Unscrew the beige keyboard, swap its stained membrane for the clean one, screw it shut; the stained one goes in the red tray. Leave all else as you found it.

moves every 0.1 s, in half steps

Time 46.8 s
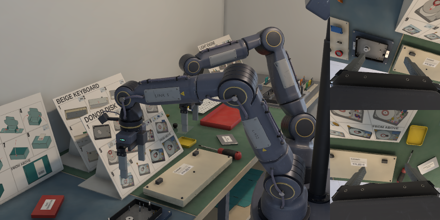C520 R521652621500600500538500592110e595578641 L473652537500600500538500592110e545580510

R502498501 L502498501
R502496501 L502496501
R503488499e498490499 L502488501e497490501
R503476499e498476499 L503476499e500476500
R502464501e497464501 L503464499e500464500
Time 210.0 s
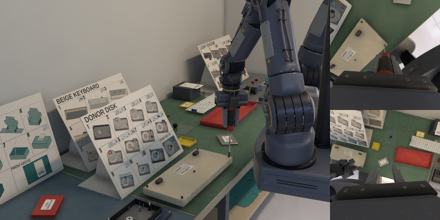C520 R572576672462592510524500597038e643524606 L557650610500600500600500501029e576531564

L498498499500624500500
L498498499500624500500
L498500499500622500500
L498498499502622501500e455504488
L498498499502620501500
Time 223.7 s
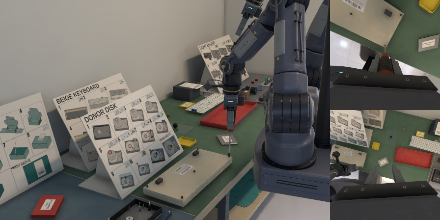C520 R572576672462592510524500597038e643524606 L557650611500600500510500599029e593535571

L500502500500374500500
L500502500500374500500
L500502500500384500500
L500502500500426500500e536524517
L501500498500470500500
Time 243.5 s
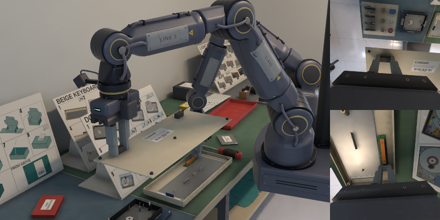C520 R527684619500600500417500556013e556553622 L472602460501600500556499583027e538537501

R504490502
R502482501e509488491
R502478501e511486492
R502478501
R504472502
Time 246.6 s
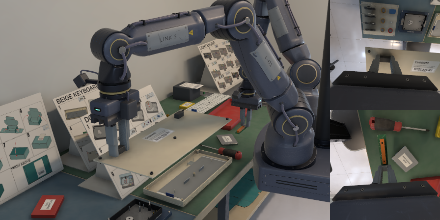C520 R580667652500600500416500555013e594531648 L472602460501600500556499583027e538537501

R545520528500498500500
R539528525
R531538519
R521544512
R508550506
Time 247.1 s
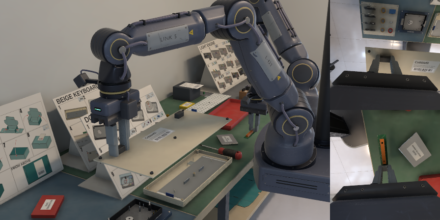C520 R589676658500600500416500554013e589539658 L472602460501600500556499583027e538537501

R504554502
R502548501
R502538501
R502530501
R503520499
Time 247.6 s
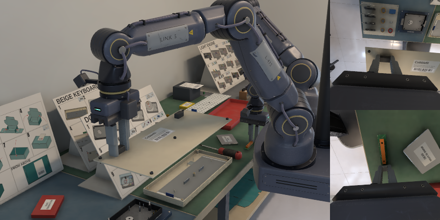C520 R589687658500600500416500554013e575552664 L472602460501600500556499583027e538537501

R503510499
R502504501
hold
hold
R502500501502500501510 L504498502
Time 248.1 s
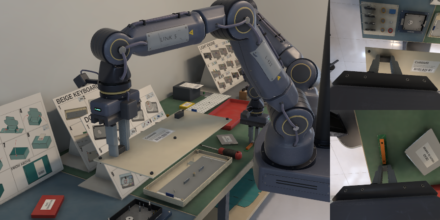C520 R590689658500600500416500554013e574554664 L472602460501600500556499583027e538537501

hold
hold
hold
R502496501
R502474501
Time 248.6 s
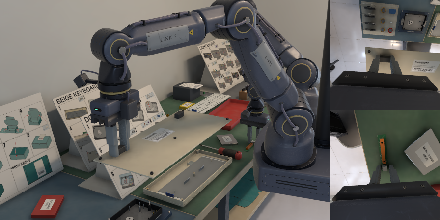C520 R589688658500600501416499554023e573554663 L472602460501600500556499583027e538537501

R502448501
R502432496
R497432492500500500491
R482440478
R466452460
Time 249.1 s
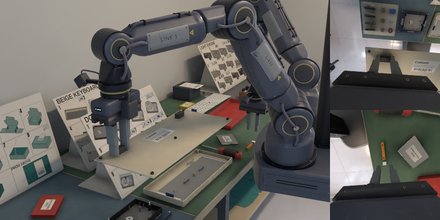C520 R587672655499600501416499554023e590536654 L472602460501600500555499583027e538537501

R447462438
R433468422
R423474411
R417480404497502501500
R414486400e469498419
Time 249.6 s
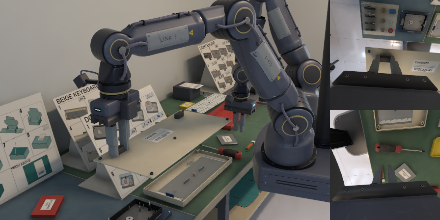C520 R567665633500600501417499555014e587530633 L472602460501600500556499583027e538537501

R414488400e468504418
R414490400e469510424
R414494400e470516433
R414496400
R414496400
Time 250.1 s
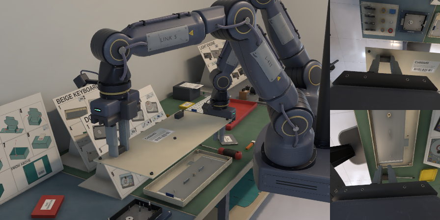C520 R544663606500600501417499555014e578533613 L472602460501600500556499583027e538537501

R415500403
R416504405500502500500
R418510406
R422516408
R434524425
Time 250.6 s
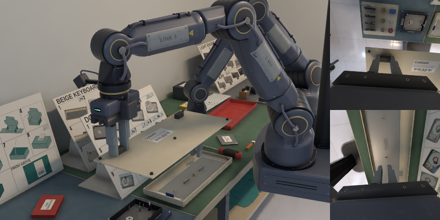C520 R522666581500600501417500556014e568543596 L472602460501600500556499583027e538537501

R448530442
R468540465
R485544484
R495532496
R500514500e493510490
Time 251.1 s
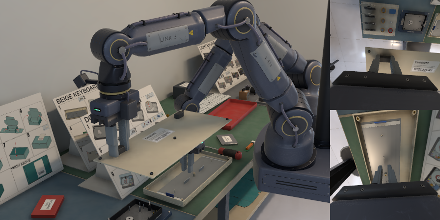C520 R515675574500600501417500556014e561554590 L472602460501600500556499583027e539537501

Re501502494
R504498502499500502500
hold
R502498501
R502502501
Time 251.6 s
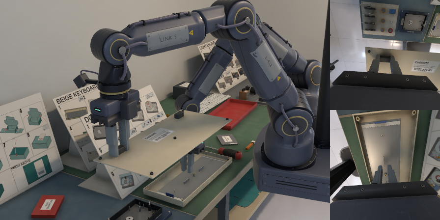C520 R515675574499600500417499556014e561554589 L472602460501600500556499583027e538537501

R504520500
R504538500
R504544500
R502534501498500499500
R502520501
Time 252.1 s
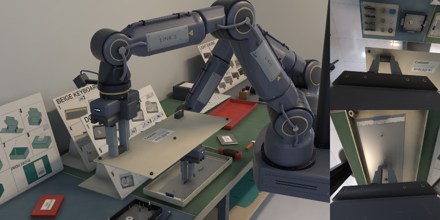C520 R515684574500600500417500556014e557559588 L472602460501600500556499583027e538537501

hold
hold
R504498502500500500486
hold
hold
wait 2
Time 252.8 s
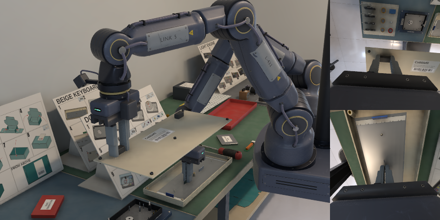C520 R516684574500600500417500556002e557560588 L472602460501600500556499583027e538537501

hold
R502496501
R502490501
R502480501
R502476501
R502474501
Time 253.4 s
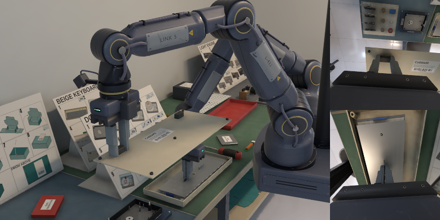C520 R516682574500600499417500556002e558558589 L472602460501600500556499583027e538537501

R502466501
R502462501
R504476502
R504490502
hold
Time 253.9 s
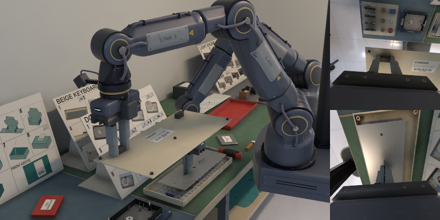C520 R516676574500600500417500556002e560554590 L472602460501600500556499583027e538537501

hold
R508478511
R517462521
R530458540
R543464558503500499500
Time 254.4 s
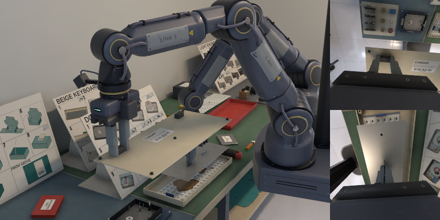C520 R520669580500600500417500556002e563549594 L472602460501600500556499583027e539537501

R556470577e532454539
R564476590e533456548
R570480599e532460559
R576484606e533462566
R580488608e533468571
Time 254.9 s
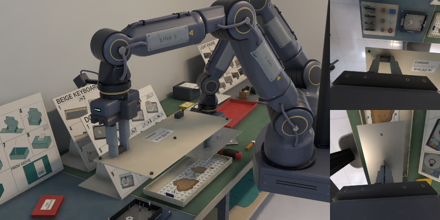C520 R537664605500600500417500556002e572537609 L472602460501600500556499583027e538537501

R581492611e534472573
R581494611e534478573
R579496610e537482572
R578496607501498498500e538486573
R579496610e544490576
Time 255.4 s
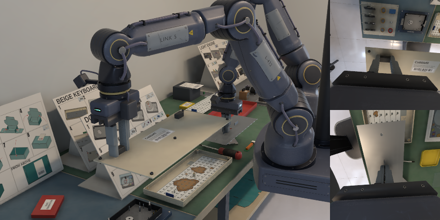C520 R558663634500600499416500555002e583531630 L472602460501600500556499583027e538537501

R579496610e549494574
R579498610e556498573
R580498613e562500571
R579500614503500499500e564504566
R578502612e561508558
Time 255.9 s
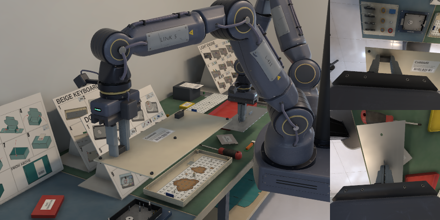C520 R579664663500600500416500555002e599530650 L472602460501600500556499583027e538537501

R581504615e560512555
R577506614e551516551
R573510607e541520548
R568516596e530524545
R562522589e523530546
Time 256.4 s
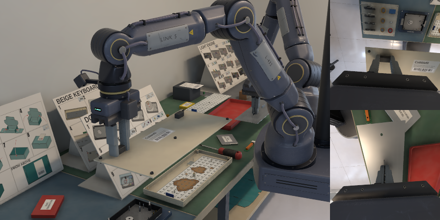C520 R598667690500600500416500555002e613535664 L472602461501600500556499583027e538537501

R548526567e514532542
R537532553e506534543
R521544530502498501500e493538543
R511556514
R504556502
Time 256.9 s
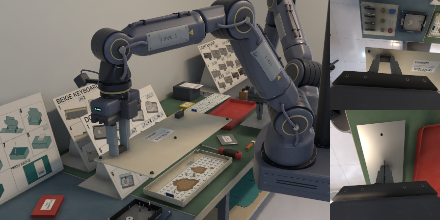C520 R605679700500600500416500554002e614545676 L472602461501600500556499583027e538537501

R502554501
R502538501
R501524498
R501510498
hold
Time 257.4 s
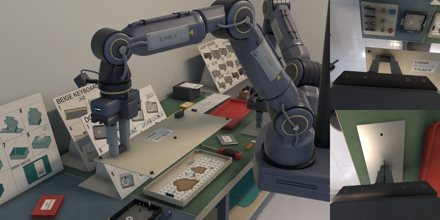C520 R605688700500600500416500554002e611553683 L472602461501600500556499583027e538537501

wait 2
R503498499
R502502501500500500512
hold
R502500501
R503498499
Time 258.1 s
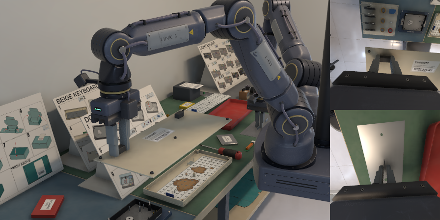C520 R604688700500600500416500554009e611553683 L472602461501600500556499583027e538537501

hold
hold
R503496499
R501474498
R501448498
R499432497500502500500
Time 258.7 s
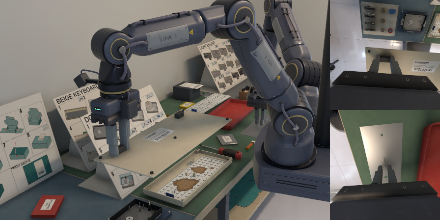C520 R604684700500600500416500554014e613549680 L472602461501600500556499583027e538537501

R497432492500504500500
R486444478500508500500
R473454459500512500500
R454464434500518500500
R441470415500522500500
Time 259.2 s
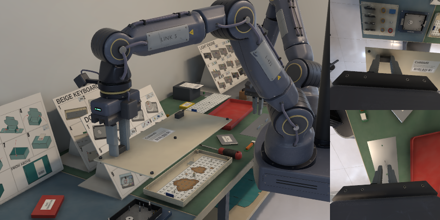C520 R598669691500600500421500562014e612537667 L472602461501600500556499583027e538537501

R432476400500526500500
R428482394500528500500e442476435
R427486393499530502500e435482432
R423490391497534501500e433486427
R424492394500534500500e436492424
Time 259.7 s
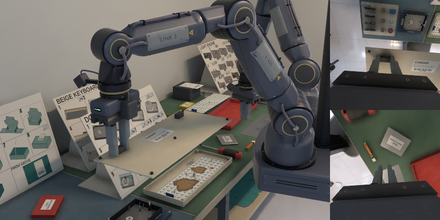C520 R579664664500600500441500580014e597531649 L472602460501600500556499583027e538537501

R425494392500534500500e437494417
R427494393499534502500e444498412
R427496393497534501500e450502408
R423496391497536501500
R422496388499536502500
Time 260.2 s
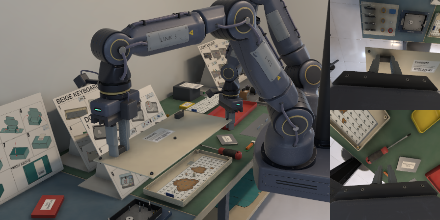C520 R559663635501600501469499595014e582531624 L472602460501600500556499583027e538537501

R426496390499536502500
R426496390497536501500
R426496394497536501500
R424496394499536502500
R425498392499536502500e491536401
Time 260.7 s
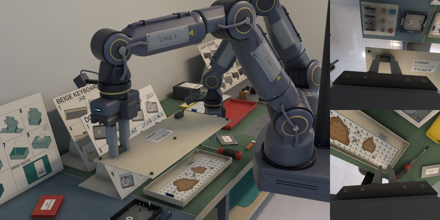C520 R539662607501600501502499600014e577536597 L472602460501600500556499583027e538537501

R426498390499536502500
R427498393497534501500
R426500394497534501500
R426504394499532502500
R428506395499530502500
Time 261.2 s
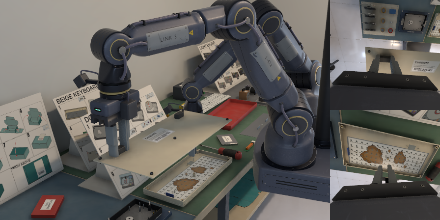C520 R518663578501600501533499594014e574549575 L472602460501600500556499583027e538537501

R428510395499530502500e477574441
R431516403499528502500e473580450
R442524417497522501500e470578464
R453532436497516501500
R470540460499512502500
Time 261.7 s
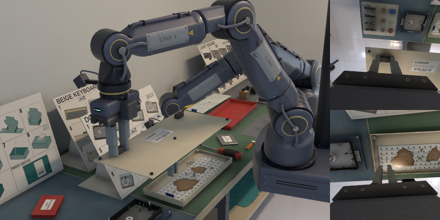C520 R501668553501600501553499585014e568569563 L472602460501600500556499583027e539537501

R487544481499508502500
R496532494
R500514500
R501502503
hold
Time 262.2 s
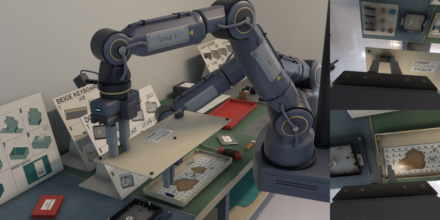C520 R499675550500600500556500583014e565575562 L472602460501600500556499583027e539537501

hold
hold
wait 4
R504518502
R507536499
R507544499
